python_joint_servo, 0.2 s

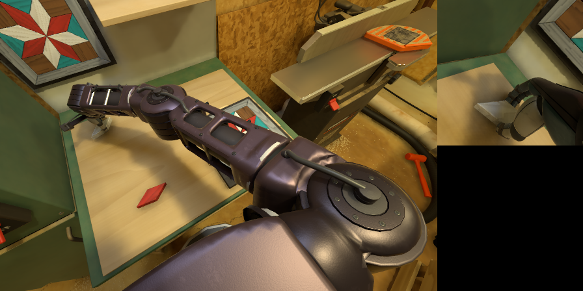R joints 78 -10 -96 32 64 -47 40, 660 106 29, 0 0 -100, 97 24 0, 33, tips 13 16 104, 20 61 105, 5 61 105, -8 33 50, -18 33 45. Torso joints 559. Base. Head -32 58. Camera 110 -37 526, 45 -28 -85, -53 -85 0
arm.servo_j([1.362, -0.170, -1.682, 0.562, 1.115, -0.819, 0.700])
arm.gripper.move(0.033)
arm.move_thumb(0.013, 0.016, 0.104)
arm.move_index(0.020, 0.061, 0.105)
arm.move_middle(0.005, 0.061, 0.105)
arm.move_ring(-0.008, 0.033, 0.050)
arm.move_little(-0.018, 0.033, 0.045)
torso.move(0.559)
base.move(0.000, 0.000, 0.000)
head.move(-0.557, 1.013)

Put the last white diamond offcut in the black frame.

arm.servo_j([1.401, -0.141, -1.671, 0.634, 1.111, -0.864, 0.729])
arm.gripper.move(0.018)
arm.move_thumb(0.014, 0.032, 0.101)
arm.move_index(0.019, 0.053, 0.103)
arm.move_middle(0.005, 0.054, 0.103)
arm.move_ring(-0.008, 0.034, 0.048)
arm.move_little(-0.018, 0.034, 0.044)
